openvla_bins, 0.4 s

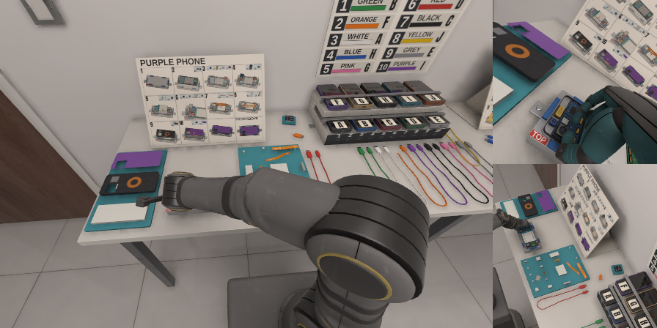R -186 101 610, -24 68 69, -4 -72 69, 8, tips 15 24 90, 16 51 92, 5 38 53. Base. Head -5 48. Camera 556, 0 -67 -74

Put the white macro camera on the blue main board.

189 109 135 127 131 127 31 127 128 128 128 129 128 128 127 134 128 128 128 128 128
